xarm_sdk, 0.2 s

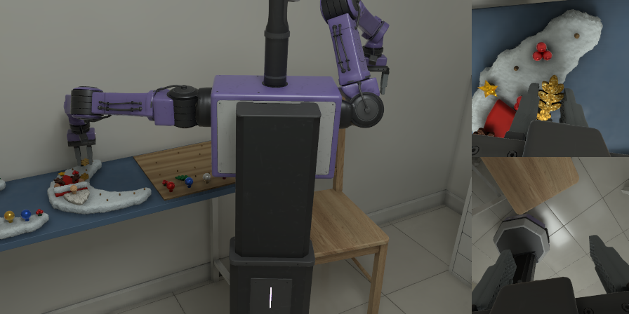R 451 -348 344, 0 0 -100, 0 -100 0, 94. L 401 665 72, 1 0 -100, 23 -97 0, 29. Base. Camera -1256 80 927, 89 2 -45, 2 -100 1
right.set_servo_cartesian([450.9, -348.3, 343.6, 180.0, 0.0, 0.0])
right.set_gripper_position(850)
left.set_servo_cartesian([401.5, 665.0, 71.6, -179.9, -0.4, 13.0])
left.set_gripper_position(264)
base.move(0.0, 0.0, 0.0)

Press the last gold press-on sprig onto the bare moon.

right.set_servo_cartesian([450.9, -348.6, 343.5, 180.0, -0.1, 0.0])
left.set_servo_cartesian([400.6, 665.0, 58.0, -179.9, 0.1, 13.0])
left.set_gripper_position(3)
